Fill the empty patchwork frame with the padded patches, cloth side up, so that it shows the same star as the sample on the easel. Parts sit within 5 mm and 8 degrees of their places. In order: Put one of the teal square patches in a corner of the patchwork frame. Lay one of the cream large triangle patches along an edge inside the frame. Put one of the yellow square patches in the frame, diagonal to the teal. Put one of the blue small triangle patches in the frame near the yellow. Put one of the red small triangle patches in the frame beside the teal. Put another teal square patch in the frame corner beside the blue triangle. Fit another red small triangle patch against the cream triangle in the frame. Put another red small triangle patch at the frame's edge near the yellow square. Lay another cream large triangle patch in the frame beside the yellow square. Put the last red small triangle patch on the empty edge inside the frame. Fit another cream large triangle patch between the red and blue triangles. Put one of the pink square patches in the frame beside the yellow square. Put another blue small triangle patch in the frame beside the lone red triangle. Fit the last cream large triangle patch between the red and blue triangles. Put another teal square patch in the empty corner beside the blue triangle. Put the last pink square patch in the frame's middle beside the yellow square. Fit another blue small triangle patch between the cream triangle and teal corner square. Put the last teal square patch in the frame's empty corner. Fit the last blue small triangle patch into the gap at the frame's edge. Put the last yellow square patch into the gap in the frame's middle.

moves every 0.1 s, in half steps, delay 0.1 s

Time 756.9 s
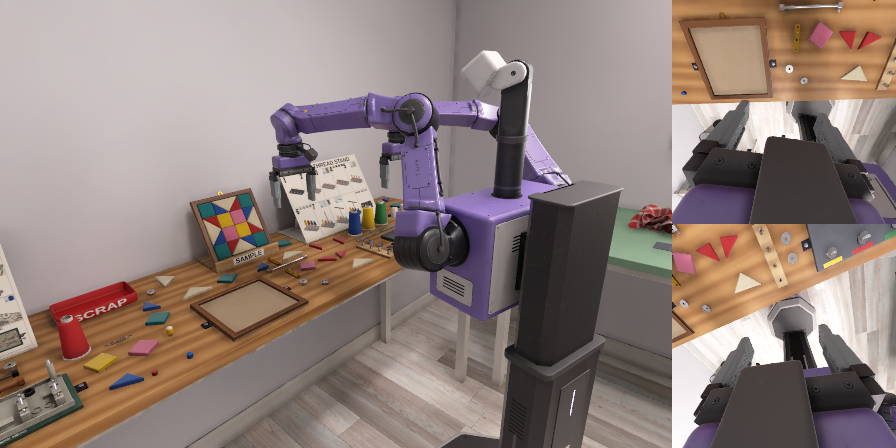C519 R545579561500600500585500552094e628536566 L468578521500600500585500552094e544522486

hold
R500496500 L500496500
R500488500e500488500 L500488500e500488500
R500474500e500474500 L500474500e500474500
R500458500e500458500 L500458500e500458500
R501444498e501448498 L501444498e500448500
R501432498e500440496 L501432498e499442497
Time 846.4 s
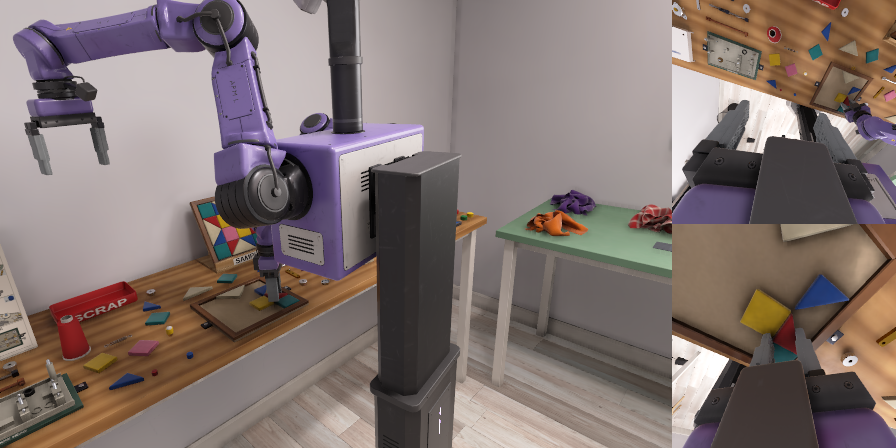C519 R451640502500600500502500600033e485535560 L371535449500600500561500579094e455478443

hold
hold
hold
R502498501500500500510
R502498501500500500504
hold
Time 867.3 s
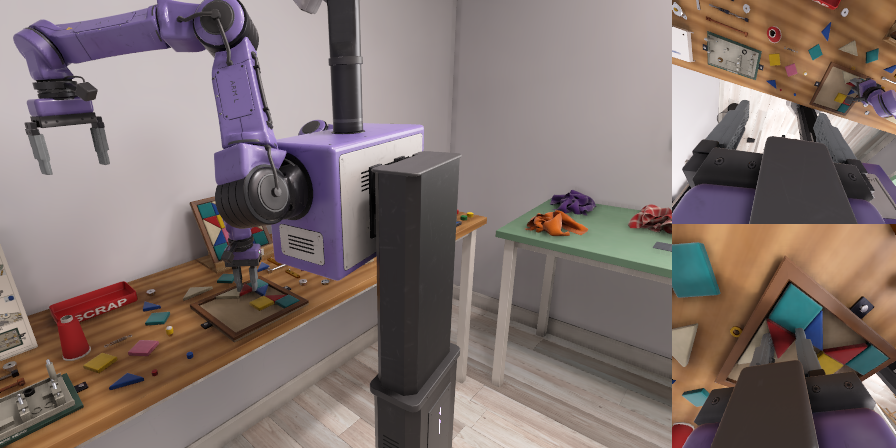C519 R429640516500600500600500498033e484540559 L371535449500600500561500579094e455478443

R503500499
hold
hold
hold
R500500500500500500510
R500500500500500500504
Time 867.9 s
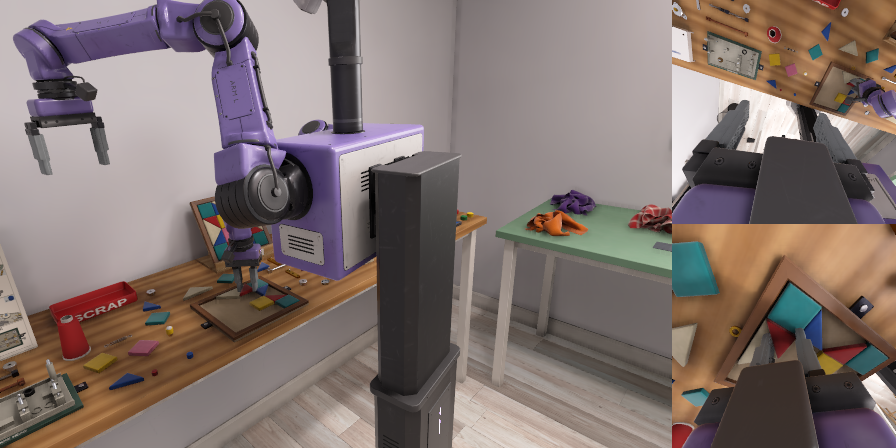C519 R429640515500600500600500499035e484540560 L371535449500600500561500579094e455478443

R500500500
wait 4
R500490500
R501476503
R507454517
R516434535499504502511
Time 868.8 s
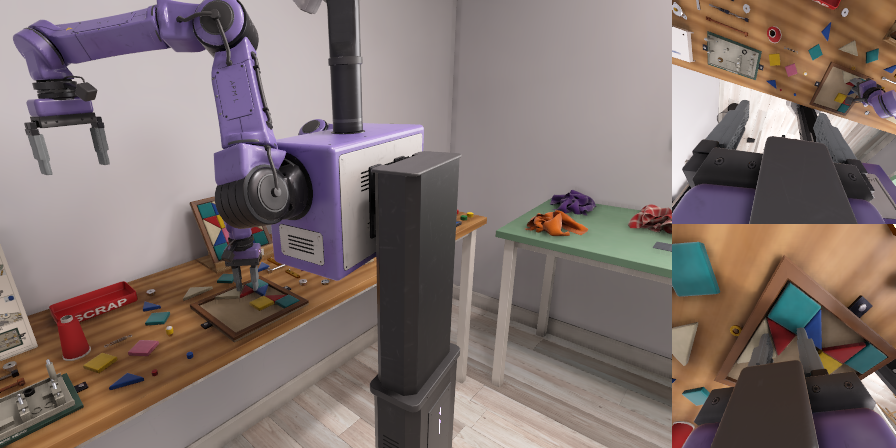C519 R429639516500600500600500499037e484539560 L371535449500600500561500579094e455478443

R529420565500512500500
R541414591500520500500
R548416611500528500500
R554422621500534500500
R558440627498542499500
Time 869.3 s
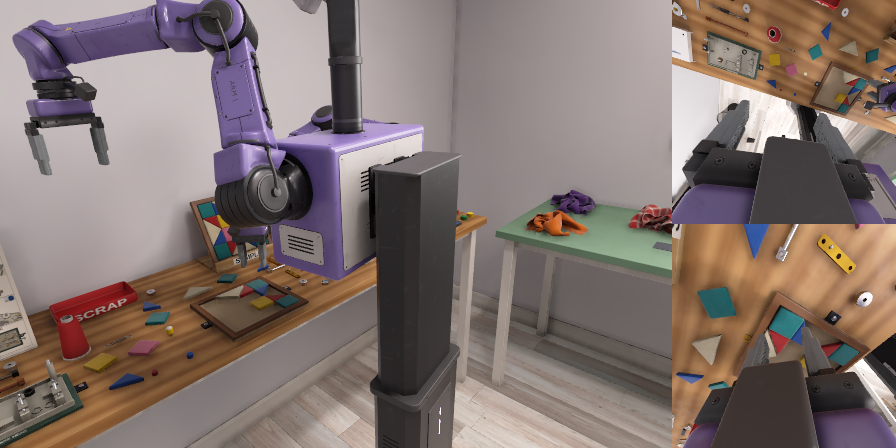C519 R434625528499600500600501490048e496529569 L371535449500600500561500579094e455478443

R560458635499546497500
R563478639499550497500
R565488644501552498500
R567496645501554498500
R567498645501552498500
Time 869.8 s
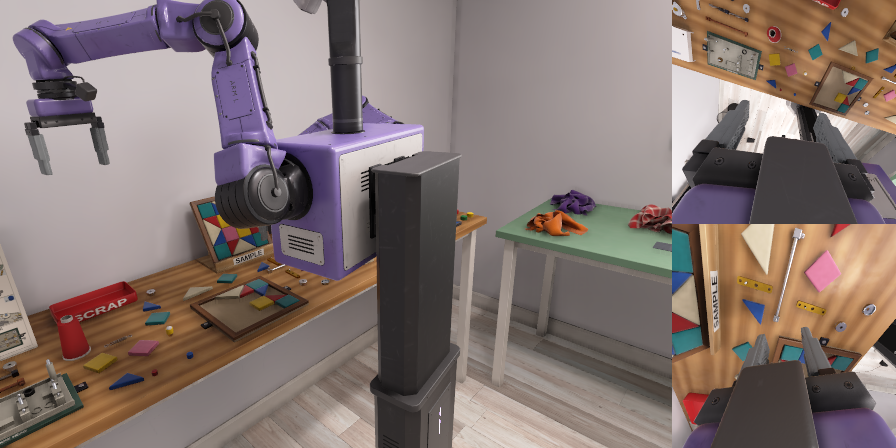C519 R446616554500600499592500461048e517525579 L371535449500600500561500579094e455478443

R565500644501548498500
R564498641500544500500
R560498632500536500500
R551498614500526500500
R536500578
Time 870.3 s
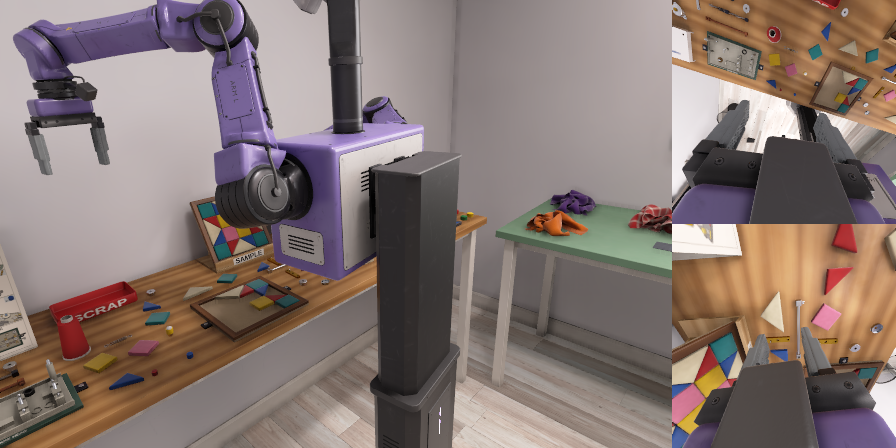C519 R458616582500600499575500434048e535527582 L371535449500600500561500579094e455478443

R519500541
R508500515503502499500
hold
hold
hold
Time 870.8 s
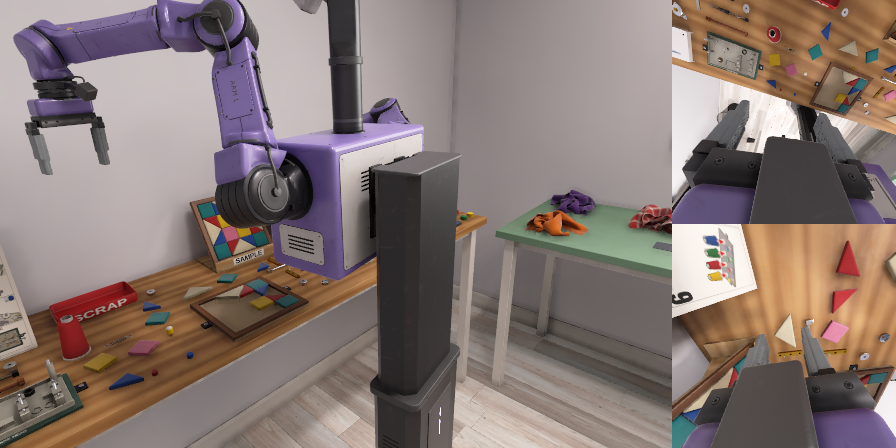C519 R463616591500600500571500430048e540528583 L371535449500600500561500579094e455478443

B499500500
B493500504
B481500510
B466499518
B453499524
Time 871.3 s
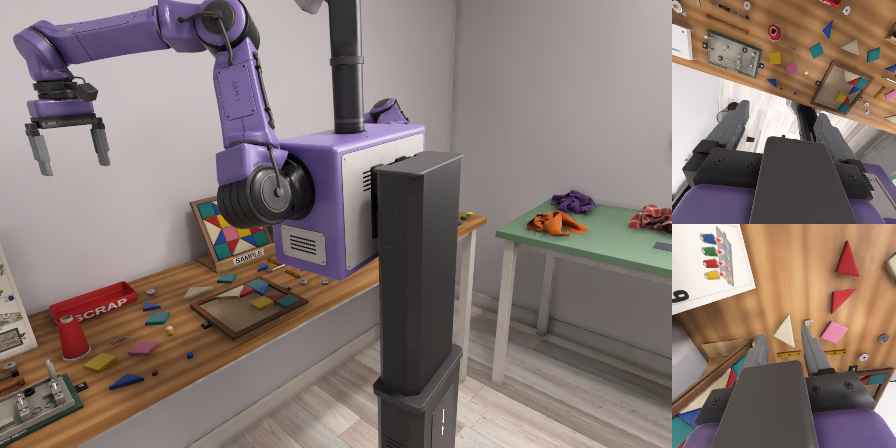C519 R463617590500600500572500430048e541527581 L372536447500600500560500580094e457478440

R507492490 L512494486 B444499529
R505494494 B438498531
B436498534
B437498531
B443499527
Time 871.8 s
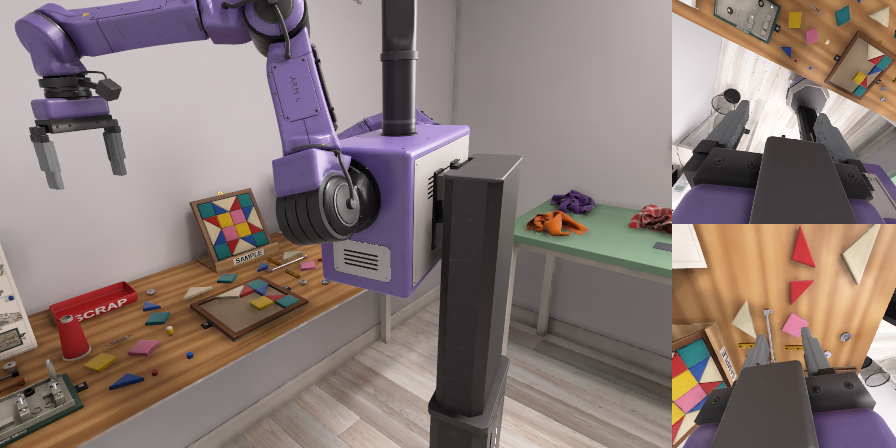C519 R473616566500600500579500438048e550527567 L399535414500600500551500586094e482478418

B451499524
B463499520
B476499513
hold
L489504508
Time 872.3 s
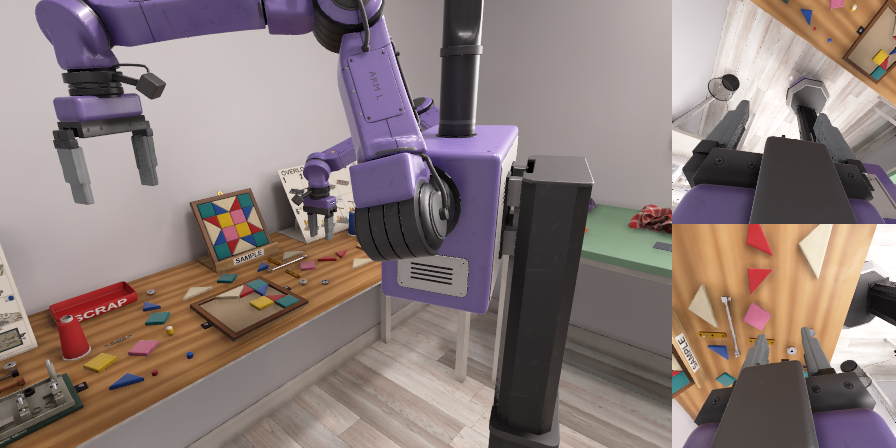C519 R484615549499600500583501445048e560527556 L422534391499600501544500590094e504478402

R495504506
R498502504
hold
hold
hold
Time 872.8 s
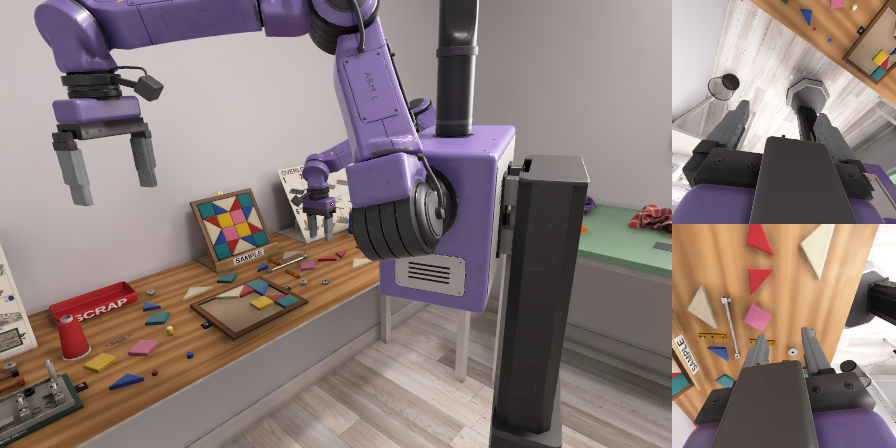C519 R483616550500600500583500445048e560527556 L420535393500600500544500590094e504478402

hold
hold
hold
hold
hold
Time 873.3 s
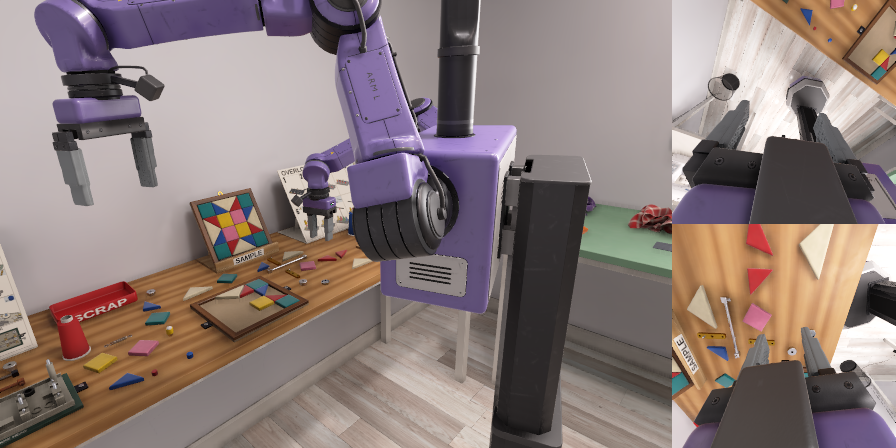C519 R483616550500600500583500445048e560527556 L421535392500600500544500590094e504478402

hold
R502500505
R509502525500496500500
R522502552500492500500
R538502587500484500500
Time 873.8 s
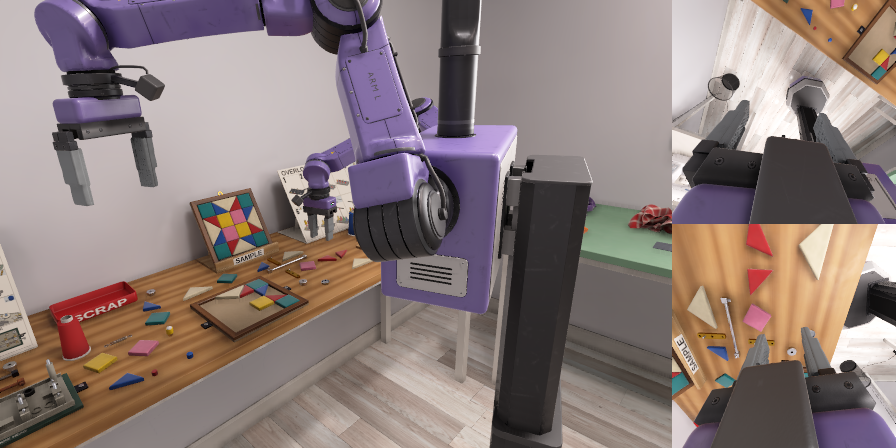C519 R484616550500600500584500445048e561528556 L421535392500600500544500590094e504478402

R549504614500476500500
R555510628500472500500
R554520630501472498500
R546544607501478498500
R535564577501484498500
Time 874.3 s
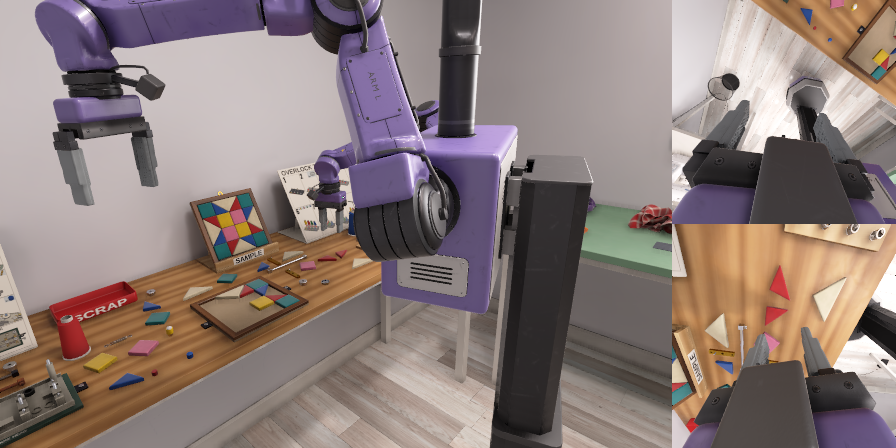C519 R492617570500600500591500458048e569530557 L421535392500600500544500590094e504478402

R522570545
R509560525
R505538512
R502520505
hold
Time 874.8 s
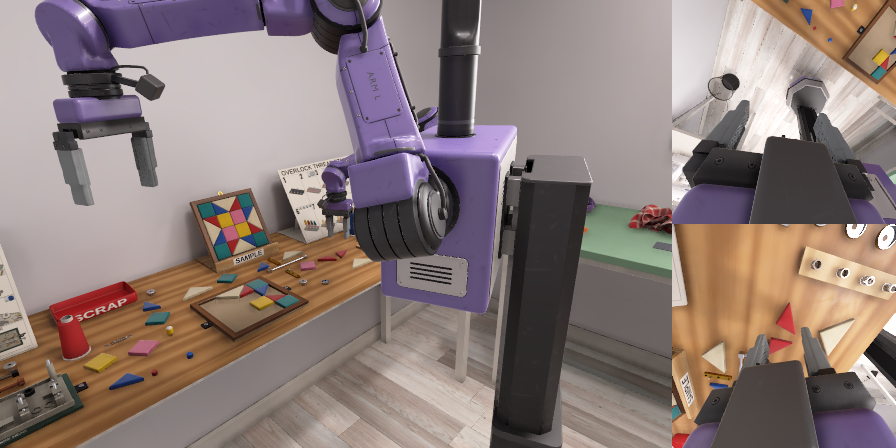C519 R497629581501600500593499464048e567535558 L421535392500600500544500590094e504478402

hold
hold
hold
R499530497500496500500
R498558495500494500500
R498574495500494500500
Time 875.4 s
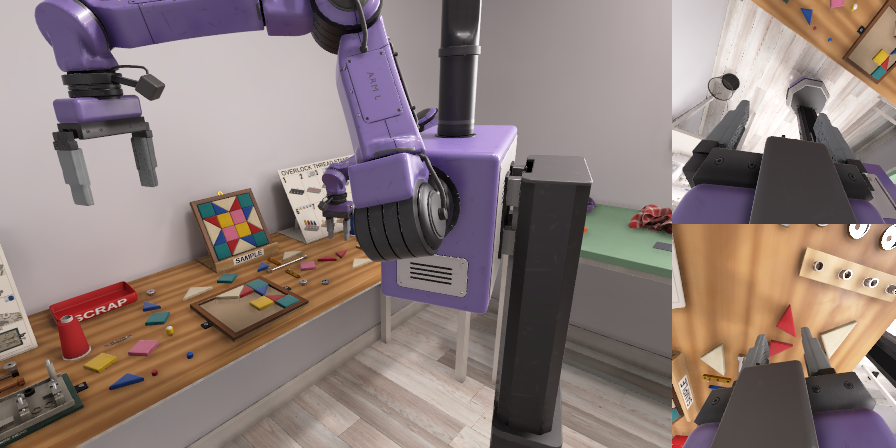C519 R497629581500600500593500464048e567535558 L421535392500600500544500590094e504478402

R498570495
R499552497
R501534498
hold
hold
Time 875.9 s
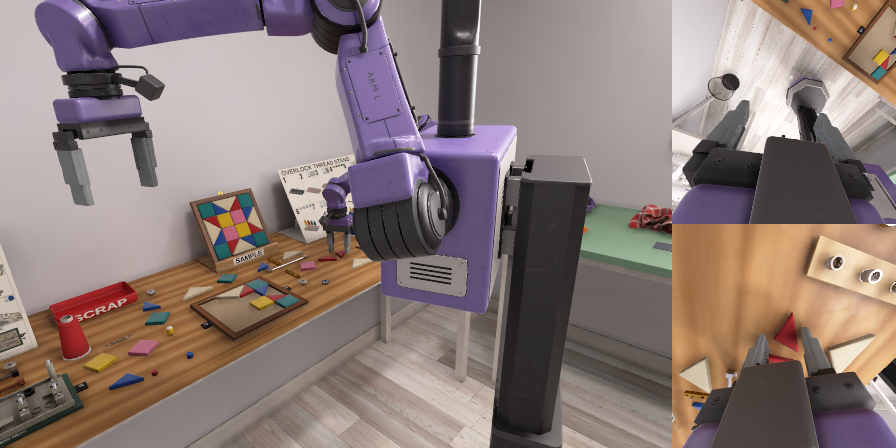C519 R497642580501600500594499467048e562540558 L421535392500600500544500590094e504478402

R500502500
R500500500499500502481
hold
R500500500
hold
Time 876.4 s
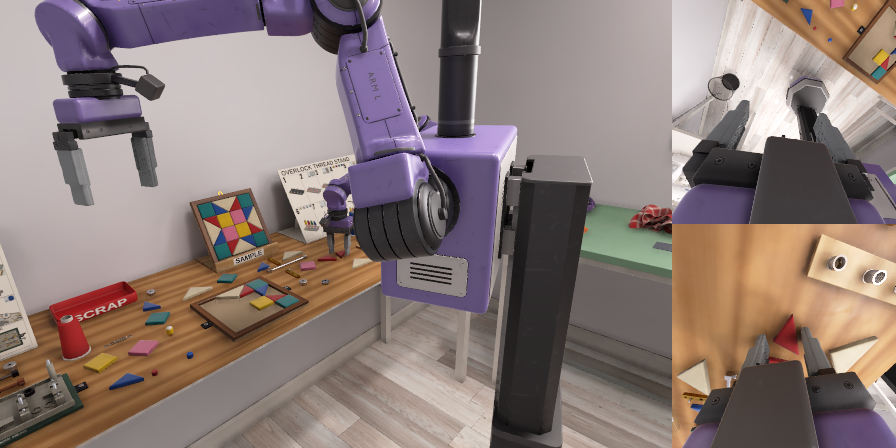C519 R497643580500600500594500467048e562541558 L421535392500600500544500590094e504478402

hold
hold
R500500500501500498493
hold
hold
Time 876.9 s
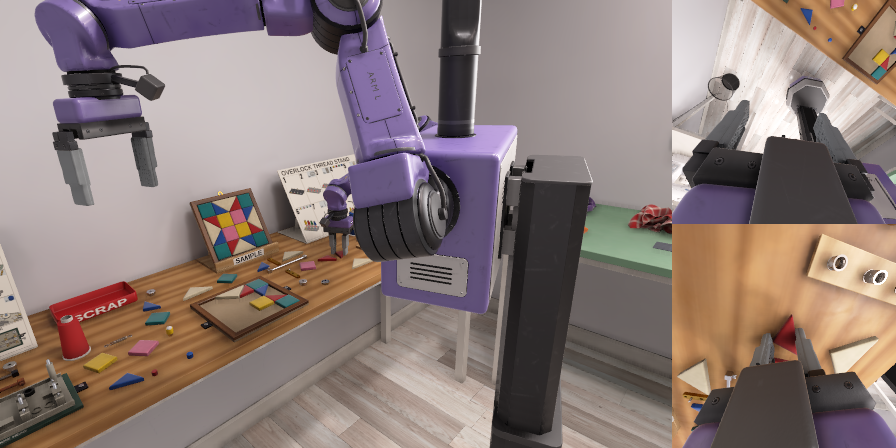C519 R497643580500600500594500467033e562541558 L421535392500600500544500590094e504478402

hold
R500486500
R500470500
R498444495499498502500
R495422488
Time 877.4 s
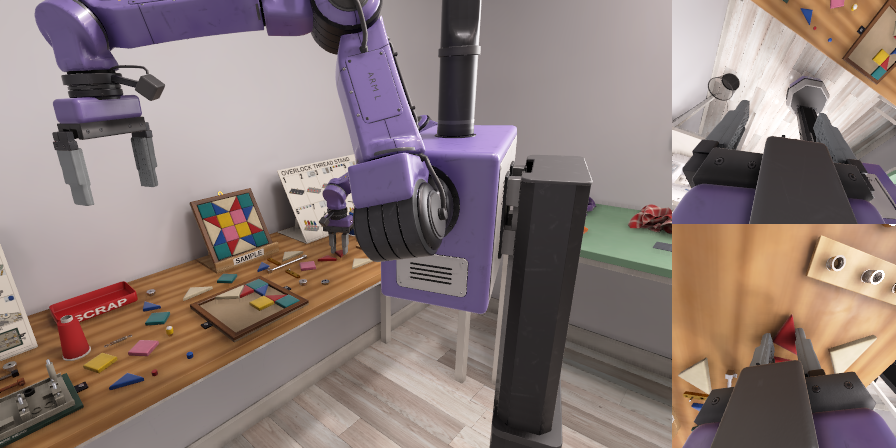C519 R497642580500600500594500467033e563540558 L421535392500600500544500590094e504478402

R490396479
R484380469
R470392446500498500500
R454416420501496498500
R440450394501492498500
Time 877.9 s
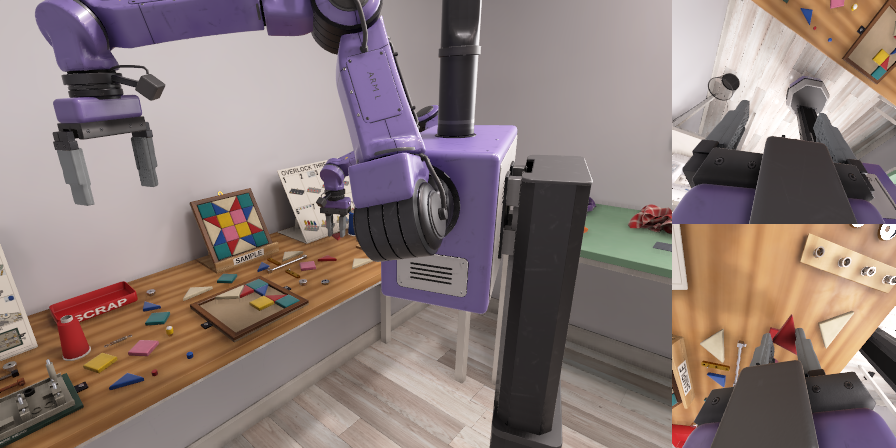C519 R494623576499600500595501468033e569533558 L421535392500600500544500590094e504478402

R429474380501490498500
R427490372498488499500
R426496369498488499500
R426498369499488502500
R426500369499486502500
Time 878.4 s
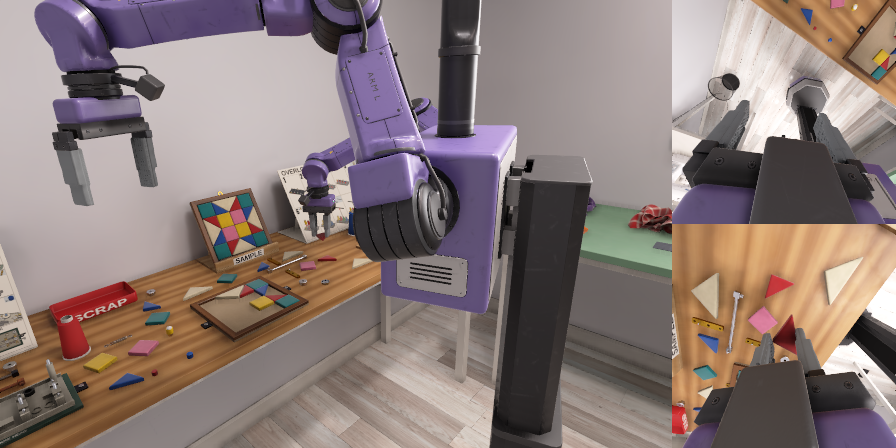C519 R483617557500600501596500473033e558527555 L421535392500600500544500590094e504478402

R423500370499486502500
R426502369499484502500
R425506371499484502500
R426512369499484502500
R427522372500486500500
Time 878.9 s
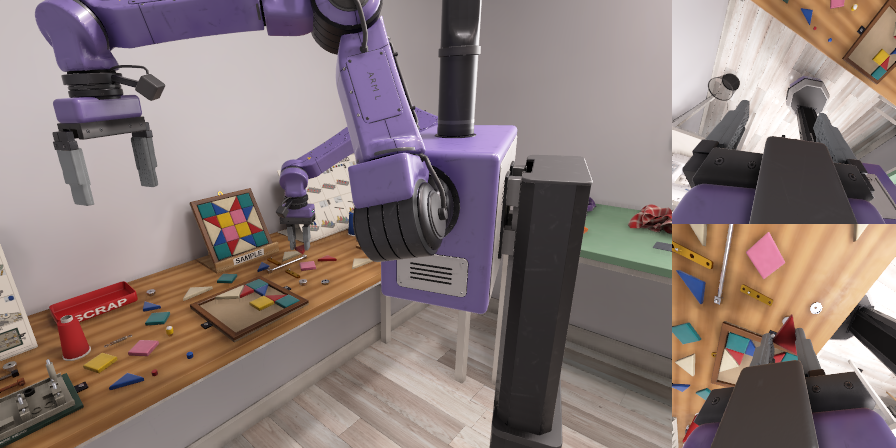C519 R468617532500600500598500482033e540526548 L421535392500600500544500590094e504478402

R427532372500486500500
R428540374500488500500
R428542374499488502500
R429544377499488502500
R429542380499488502500
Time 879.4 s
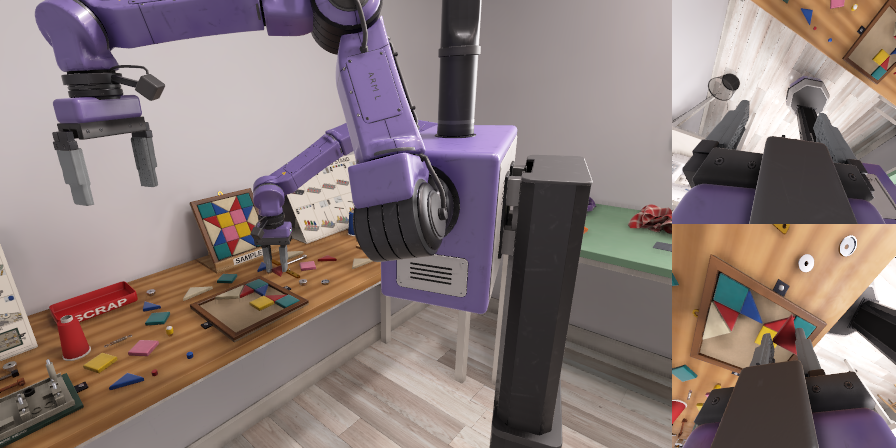C519 R452623504501600501600499492033e521531535 L421535392500600500544500590094e504478402

R437538391
R444534403499494502500
R457526426499496502500
R469518448
R482510470
